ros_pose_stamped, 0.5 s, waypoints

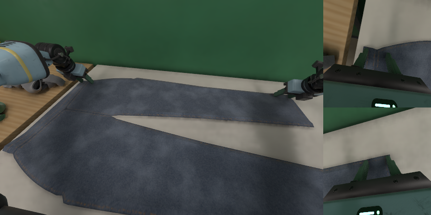R 777 -458 838, 58 -1 -82, -1 -100 0, 50. L 725 502 838, 47 1 -88, -1 -100 -1, 50. Base. Head 10 45. Camera 219 14 1223, 70 12 -71, 17 -98 0
right_pose: {position: {x: 0.7774, y: -0.4579, z: 0.8379}, orientation: {x: 0.953, y: -0.003, z: 0.304, w: 0.004}}
right_gripper: {position: 0.0498}
left_pose: {position: {x: 0.7249, y: 0.5023, z: 0.8382}, orientation: {x: -0.970, y: 0.008, z: -0.243, w: 0.005}}
left_gripper: {position: 0.0503}
base: {forward: 0.0000, left: 0.0000, turn_left: 0.000}
head: {pan: 0.174, tilt: 0.787}

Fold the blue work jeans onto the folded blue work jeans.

right_pose: {position: {x: 0.7773, y: -0.4570, z: 0.8340}, orientation: {x: 0.955, y: -0.003, z: 0.297, w: 0.005}}
right_gripper: {position: 0.0428}
left_pose: {position: {x: 0.7252, y: 0.5018, z: 0.8344}, orientation: {x: -0.972, y: 0.008, z: -0.235, w: 0.004}}
left_gripper: {position: 0.0423}
base: {forward: 0.0003, left: 0.0000, turn_left: 0.000}
head: {pan: 0.173, tilt: 0.788}
